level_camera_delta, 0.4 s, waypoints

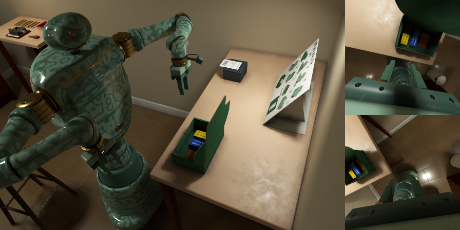R -296 734 524, 19 98 3, -67 15 -72, 40. L -35 733 910, 5 98 -20, -42 -17 -89, 40. Base. Camera 983, -8 69 71, 99 12 0

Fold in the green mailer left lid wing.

R599513545526541501500 L532507510493535492500 B500500500
